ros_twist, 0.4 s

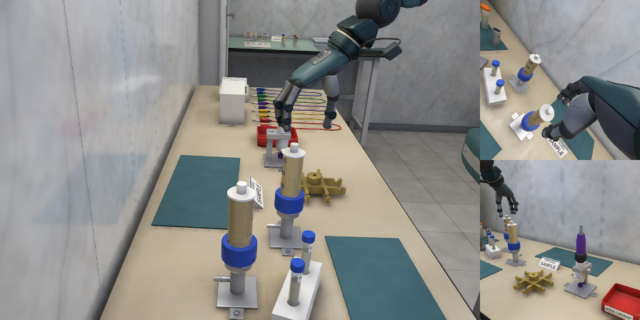R 543 184 260, 0 0 -100, 94 33 0, 65, tips 15 7 125, 21 88 126, 4 86 126. Base. Camera 591 935 514, 9 -91 -41, -99 -12 4

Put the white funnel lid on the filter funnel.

twist: {linear: {x: -0.174, y: -0.066, z: 0.029}, angular: {x: 0.00, y: 0.01, z: -0.02}}
gripper: {position: 0.070}
thumb: {thumb_x: 0.000, thumb_y: 0.000, thumb_z: 0.000}
index: {index_x: 0.000, index_y: 0.000, index_z: 0.000}
middle: {middle_x: 0.000, middle_y: 0.000, middle_z: 0.000}
cmd_vel: {linear: {x: 0.000, y: 0.000}, angular: {z: 0.000}}
